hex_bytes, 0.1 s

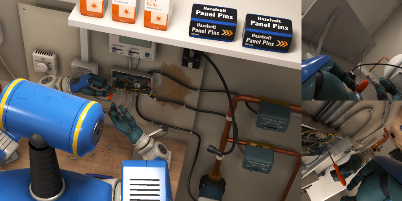R -36 1224 1161, -31 -95 1, -81 27 53, 6, tips 15 32 125, 15 62 126, 7 44 74. L -64 1204 1212, 95 28 -15, -27 96 7, 0, tips 16 -37 124, 17 -56 126, 7 -45 62. Camera 1515, 4 71 70, 100 -6 0

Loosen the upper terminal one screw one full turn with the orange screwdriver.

80D8307F98188998C8F0B800800800800800800800800800800800800800800800FFF800800800800800800800800800
